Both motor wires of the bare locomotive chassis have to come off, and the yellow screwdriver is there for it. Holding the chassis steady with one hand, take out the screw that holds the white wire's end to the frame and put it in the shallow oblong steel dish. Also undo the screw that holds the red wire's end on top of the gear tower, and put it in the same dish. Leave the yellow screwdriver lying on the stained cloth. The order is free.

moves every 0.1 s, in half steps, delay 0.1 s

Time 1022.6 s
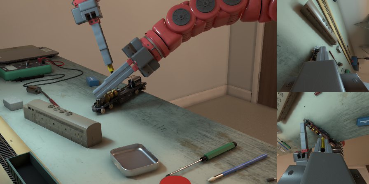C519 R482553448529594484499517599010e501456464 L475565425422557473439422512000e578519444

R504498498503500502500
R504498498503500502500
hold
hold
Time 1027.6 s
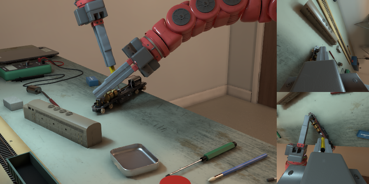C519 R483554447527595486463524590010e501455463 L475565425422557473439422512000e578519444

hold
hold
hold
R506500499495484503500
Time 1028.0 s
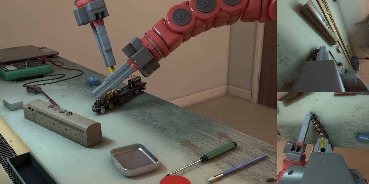C519 R483554447527595486460525588010e501455463 L475565425422557473439422512000e578519444

R504500498492472504500
R504500501492474504500
hold
hold
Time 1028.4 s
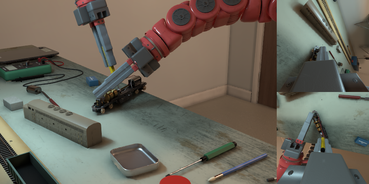C519 R483554447527595485450527582010e500454464 L475565425422557473439422512000e578519444

hold
R503500500500498500500
hold
hold
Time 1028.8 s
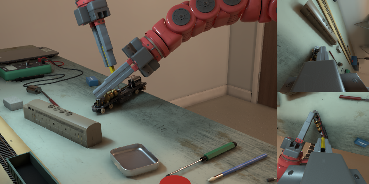C519 R483554448527595485448528581010e500454464 L475565425422557473439422512000e578519444

hold
hold
R503500500496486502500
R504500498493472505500
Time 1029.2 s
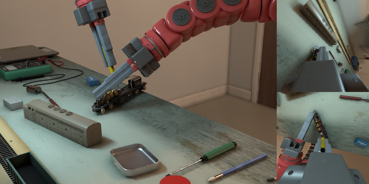C519 R483554448528595485448528581010e500454464 L475565425422557473439422512000e578519444

R506500499493474505500
hold
hold
R504498498500496500500
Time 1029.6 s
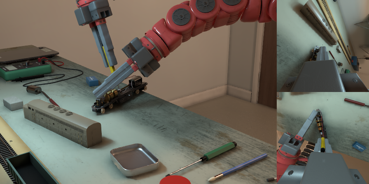C519 R483554448527595485438529573010e500453465 L475565425422557473439422512000e578519444

R501498498
hold
hold
hold
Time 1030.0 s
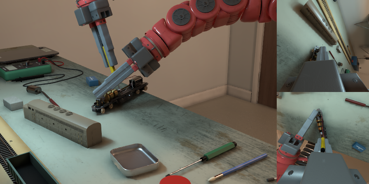C519 R483554448528595486437529572010e500454464 L475565425422557473439422512000e578519444

hold
hold
R500494500
R499492502
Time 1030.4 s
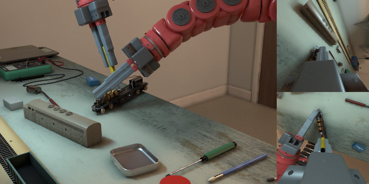C519 R483554447528595486437529572010e499454464 L475565425422557473439422512000e578519444

R498490503
R498492503
R499494502
hold
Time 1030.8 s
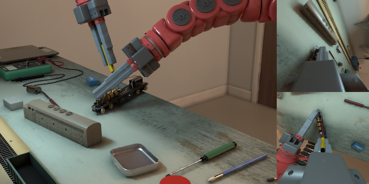C519 R483553448527595485437529572010e499453465 L475565425422557473439422512000e578519444

hold
hold
R504498501500504500500
R503498500501506498500
R504496498503508500500
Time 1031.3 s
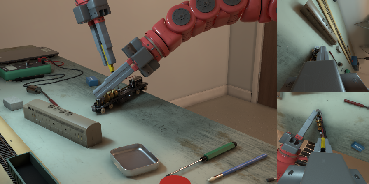C519 R483553448527595485438529573010e499453465 L475565425422557473439422512000e578519444

R504496498503508500500
R506496499503508500500
R506498499503508500500
hold
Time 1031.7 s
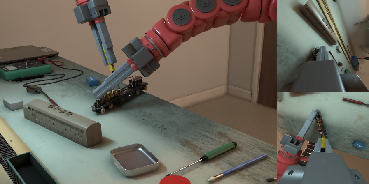C519 R483553448527595485441528576010e500453465 L475565425422557473439422512000e578519444

hold
R503496500500502500500
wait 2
R502498501
hold
R503498500
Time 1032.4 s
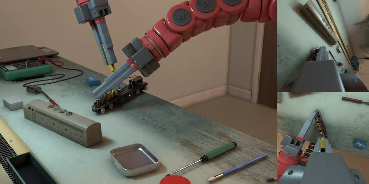C519 R483553448527595485443528577010e500452465 L475565425422557473439422512000e578519444

R505498497
hold
R505500497
hold
R504500498
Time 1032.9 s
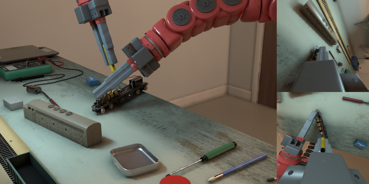C519 R484553447527595485443528577010e500452464 L475565425422557473439422512000e578519444

hold
hold
R504498498
hold
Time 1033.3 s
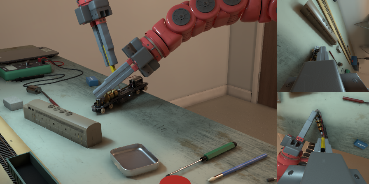C519 R484554447527595485443528577010e500453464 L475565425422557473439422512000e578519444

hold
R503498500
hold
hold
R503498500
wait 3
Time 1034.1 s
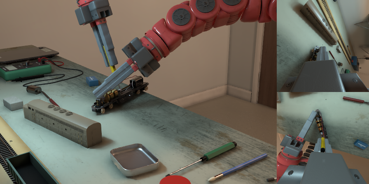C519 R484554447527595485443528577010e500453464 L475565425422557473439422512000e578519444

R504498498
hold
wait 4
R504496501
hold
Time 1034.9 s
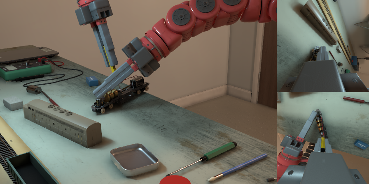C519 R484554447527595485443528577010e500453464 L475565425422557473439422512000e578519444

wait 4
R503498500
hold
hold
hold
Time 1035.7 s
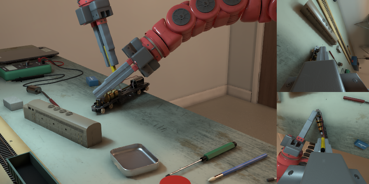C519 R484554447527595485443528577010e500453464 L475565425422557473439422512000e578519444

hold
hold
R504498498
hold
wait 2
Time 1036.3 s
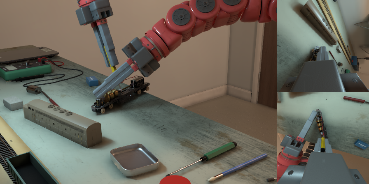C519 R484554447527595485443528577010e500453464 L475565425422557473439422512000e578519444

hold
hold
R503496500
hold
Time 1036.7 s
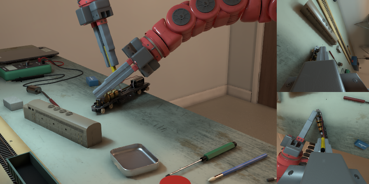C519 R484554447527595485443528577010e500453464 L475565425422557473439422512000e578519444

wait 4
R504496498
hold
hold
R503496500
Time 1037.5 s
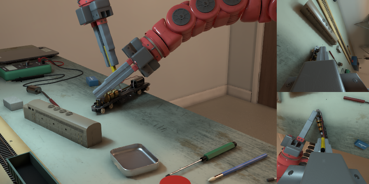C519 R484554447527595485443528577010e500452464 L475565425422557473439422512000e578519444

R500496500
R499496502
R497496500
hold
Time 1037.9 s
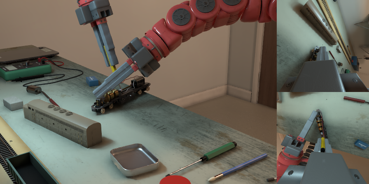C519 R484554447527595485443528577010e500453464 L475565425422557473439422512000e578519444

hold
hold
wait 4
R501500498
R501502498
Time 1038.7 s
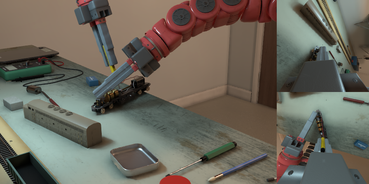C519 R484554447527595485443528577010e500453464 L475565425422557473439422512000e578519444

R500504500
R499504502
R496502505
R493500505
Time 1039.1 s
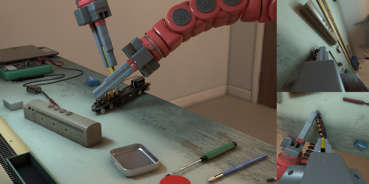C519 R483555447527595485443528577010e500454464 L475565425422557473439422512000e578519444

R493498505
R494498508
R494498508
R494498508
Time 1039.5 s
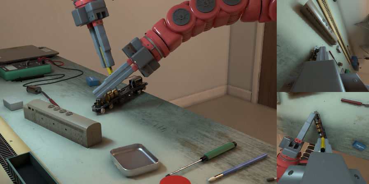C519 R482555447527595485443528577010e499455464 L475565425422557473439422512000e578519444

R494498508
hold
hold
R501498498
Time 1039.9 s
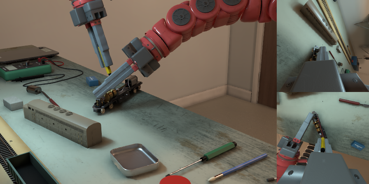C519 R481555448527595485443529577010e499456465 L475565425422557473439422512000e578519444

R504496498
R504494498
R506490499
hold
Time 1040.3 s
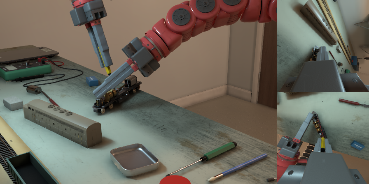C519 R481554448527595485443528577010e499455465 L475565425422557473439422512000e578519444

hold
R504496501
hold
hold
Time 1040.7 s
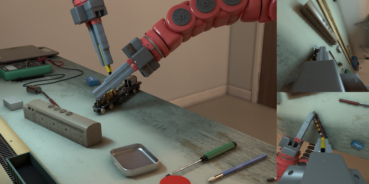C519 R481554448527595485443528577010e499455465 L475565425422557473439422512000e578519444

R503498500498496499500
R503496500497492500500
R503496502496488502500
R502496501496486502500
